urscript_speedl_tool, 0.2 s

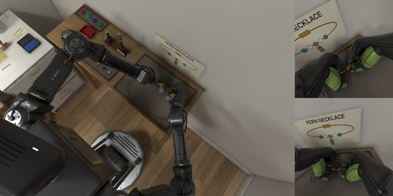R 115 878 324, -44 70 56, 79 0 61, 0, tips 16 36 124, 19 57 127, 7 45 62, -10 43 56, -22 42 51. L 94 891 348, 14 97 -20, -78 -2 -63, 6, tips 17 -32 106, 18 -63 108, 6 -43 74, -10 -40 66, -21 -39 60. Base. Camera 1795, -1 95 30, 100 1 0

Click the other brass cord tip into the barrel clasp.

speedl(in_tool([-0.006, 0.002, -0.020, 0.00, 0.00, 0.00]), a=5) # right
rq_move(255) # right
set_thumb([0.002, -0.008, 0.005]) # right
set_index([0.000, 0.008, 0.004]) # right
set_middle([0.000, 0.000, 0.000]) # right
set_ring([0.000, 0.000, 0.000]) # right
set_little([0.000, 0.000, 0.000]) # right
speedl(in_tool([-0.002, 0.010, -0.060, -0.10, 0.05, 0.36]), a=5) # left
rq_move(239) # left
set_thumb([0.000, 0.000, 0.000]) # left
set_index([0.000, 0.000, 0.000]) # left
set_middle([0.000, 0.000, 0.000]) # left
set_ring([0.000, 0.000, 0.000]) # left
set_little([0.000, 0.000, 0.000]) # left
set_base([0.000, 0.000, 0.00])
